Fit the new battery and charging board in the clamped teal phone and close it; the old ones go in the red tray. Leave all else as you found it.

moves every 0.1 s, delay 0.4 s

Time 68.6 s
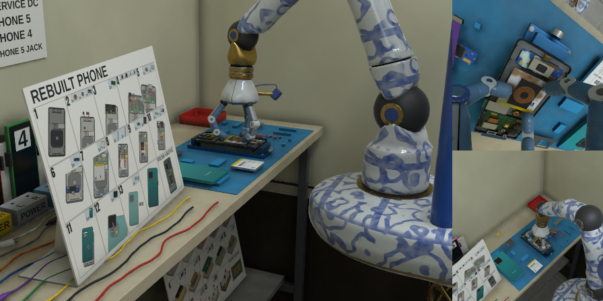C518 R506609618495599490457488410049t500469632i529517634m472517634e563500585

R500498501503515497500t500501501
R500499501503515497500
R500499501503515498500
R500499501503515498500
R500499501503515497500
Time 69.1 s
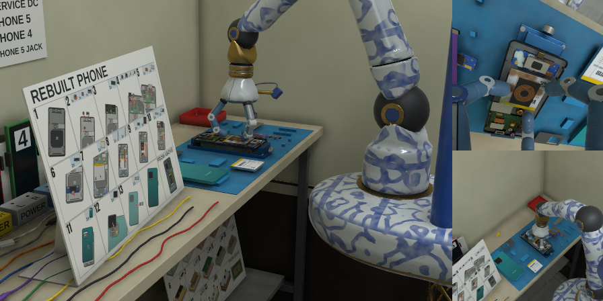C518 R506608618495600492443491418050t500466634i529517634m472517634e563500583

R499499501503515497500
R500499501503511498500
hold
R500500500
hold
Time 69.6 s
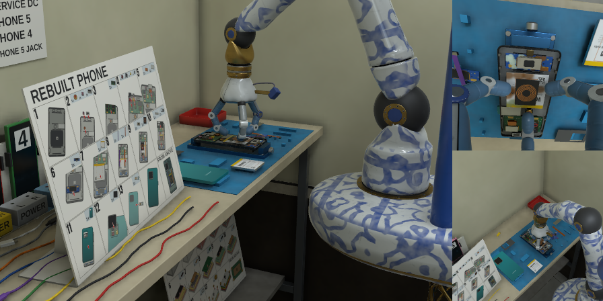C518 R506608619499600499422498438050t500467634i529517634m472517634e562499581

Rt500500499i500500499m500499499
R500502500500501500500i499499500m501499500
R499505500t500506498i492495497m508495497
R499506500500501500500t500502499i498498499m502499499
R500505500t500504498i494496496m506497496
R501503500t500510495i487493492m513493492
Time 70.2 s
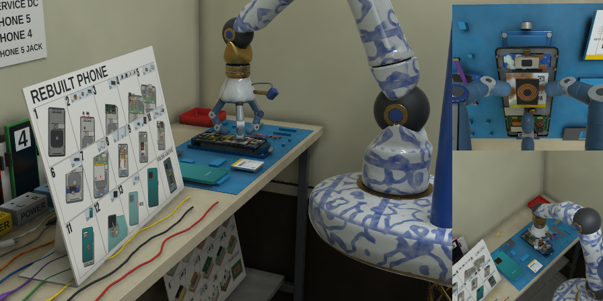C518 R506608619500600501418500443050t500467634i529517634m472517634e562500580

Rt500498501i499500500m501499500
R500500500t500497502i505503503m495503503
Rm491505505
Ri505503502
Rt500497500i500500501m499500501
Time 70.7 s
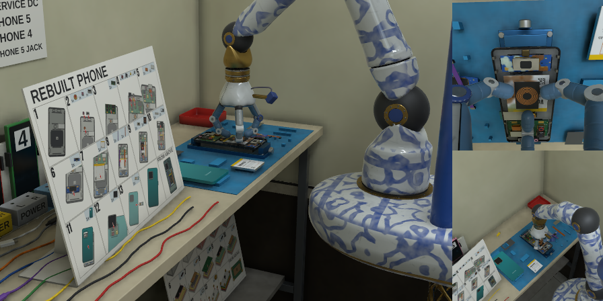C518 R506610619500600501417500444034t500473631i521512630m479512629e560500581

Rt500503500i496498500m504498500
Rt500507500
Rt500508500i496498500m504498500
Ri497498500m503498500
Rt500499499i498499499m502499499
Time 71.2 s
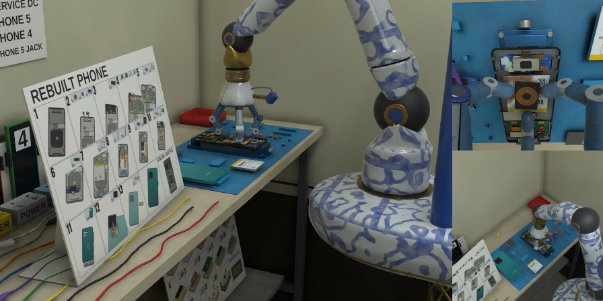C518 R506610619500600501417500444042t500470633i525514632m475515632e560500581

hold
Rt500500499i498498499m502499499
hold
R500499500
R500497500
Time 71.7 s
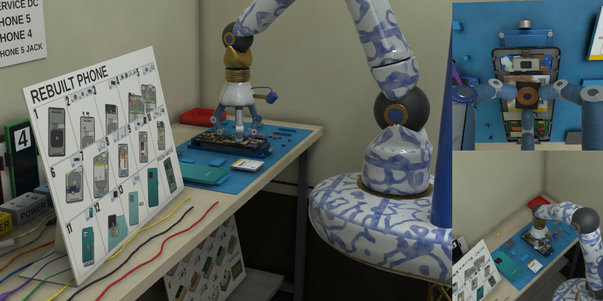C518 R506610619500600501417500444032t500476633i521512633m479512632e560500581

R500493500
R500490500
R500490500
R500492500
R500495500
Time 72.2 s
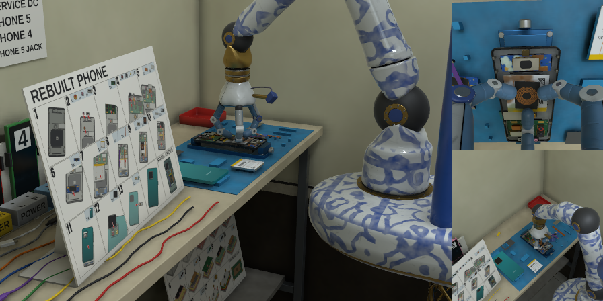C518 R506610619500600501417500444031t500475632i520511632m480512632e561500581

hold
R500499500
hold
hold
R499498504
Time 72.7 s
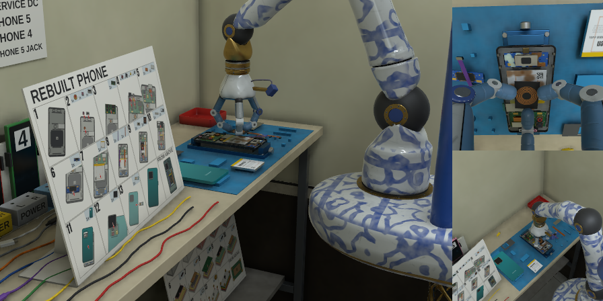C518 R506605619500600501417500444031t500475632i520511632m480512632e563499579

R498495509
R497494518499499500500
R495496527
R493499537500499500500
R491502543501498500500
R491505547500498500500
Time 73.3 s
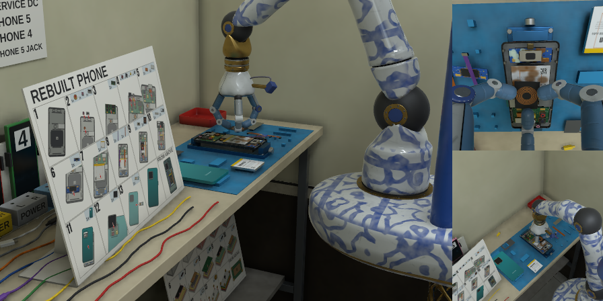C518 R506604622500600500417500444031t500475632i520511632m480512632e562499580

R490508548500498501500
R491512544501498501500
R493516538
R495519527501499500500
R497520516
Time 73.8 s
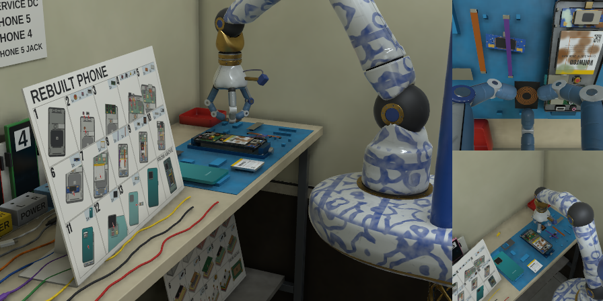C518 R502604644501600499419500442031t500475632i520511632m480512632e554506591

R499516507
R500511502
R500505500
hold
hold
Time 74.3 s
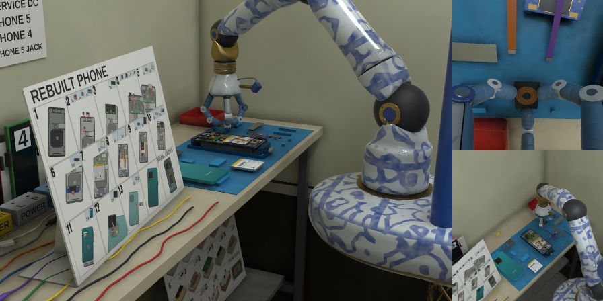C518 R499614659501600500420501440031t500475632i520511632m480512632e547516603

Ri498500500m501499500
Ri499500500
Rt500499500i501500500m500500499
Ri501500500m499501500
Rt500498500i502501500m498501500
Rt500497500i503502500m497502500
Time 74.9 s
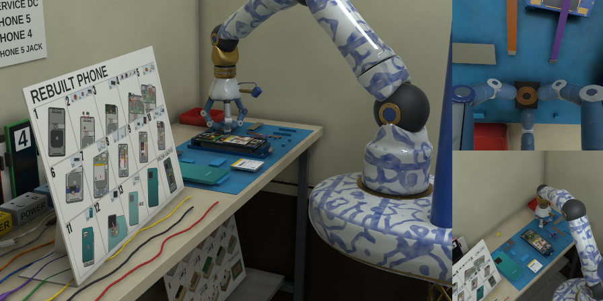C518 R499616659501600500420501440031t500475632i520511632m480512632e546517604

Ri503502500m497502500
Ri503502500
hold
R500495500
R500487500
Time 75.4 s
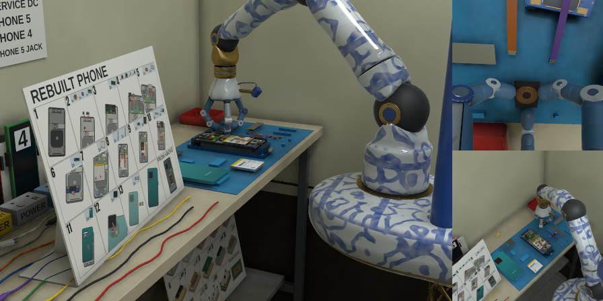C518 R499616659501600500420501440035t500473632i521512632m478512632e546517604

R507485492500501501500
R517490480500503501500
R522497474500504500500
R521502475500504500500
R516506480
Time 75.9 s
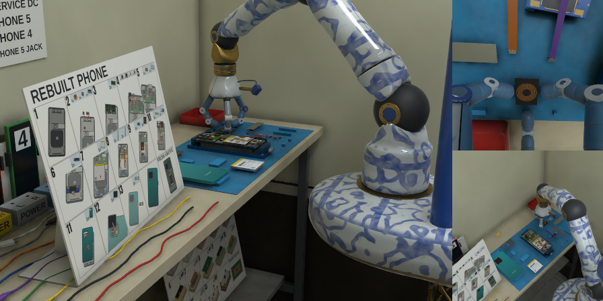C518 R499613659500600500420501440039t500472632i524514632m476514632e547516603

R511508487499502499500
R505507494
hold
R501500499500500500500
hold
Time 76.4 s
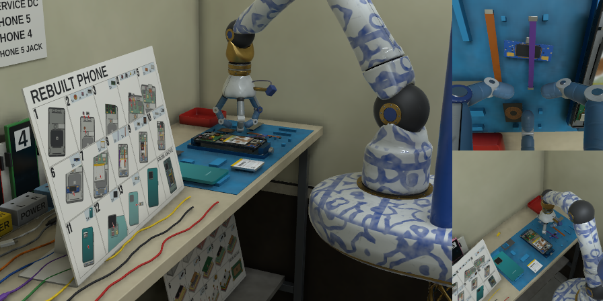C518 R509612648499600501417500444040t500472632i524514632m476514632e555507595

Rt500502500
Rt500507500i495497500m505497500
Rt500512500i490494500m510494500
Rt500502499i497498498m503498499
Rt500507496i489494493m510494494
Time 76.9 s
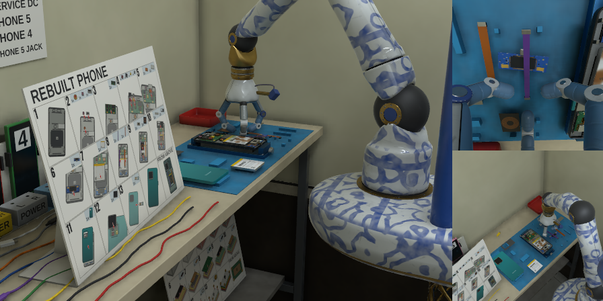C518 R510614646500600500416500445040t500472632i524514632m476514632e555507594

Rt500500501i497499500m502499500
Ri498499502m502499502
Rt500501503i500500504m500500504
Rt500503498i496498498m504498498
Rt500511493i486492490m514492490
